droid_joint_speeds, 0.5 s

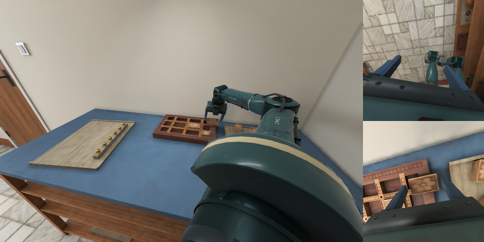R joints 83 100 -88 66 -96 67 38, 291 -784 79, 19 -30 -94, -93 -36 -7, 86. L joints 89 77 -73 137 101 -101 61, 300 280 148, 1 1 -100, 0 -100 -1, 110. Torso joints 294. Base. Head -57 30. Camera 78 -76 468, 47 -73 -50, -84 -54 0

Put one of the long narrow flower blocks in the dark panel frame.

[-0.01, -0.06, 0.06, -0.03, -0.11, 0.12, 0.03, 0.22, 0.00, 0.00, 0.00, 0.00, 0.00, 0.00, 0.00, 0.00, 0.000, 0.000, 0.000, 0.000, 0.00, 0.00]
